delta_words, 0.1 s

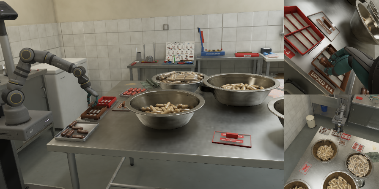R -347 511 1462, -28 96 7, 93 29 -21, 17, tips 12 23 105, 18 52 106, 3 53 105. Base. Camera 1433, -2 30 95, 100 6 0

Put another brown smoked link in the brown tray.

R left 6 down 16 away 1 close 15t501508498i500495498m500498499 B500500500
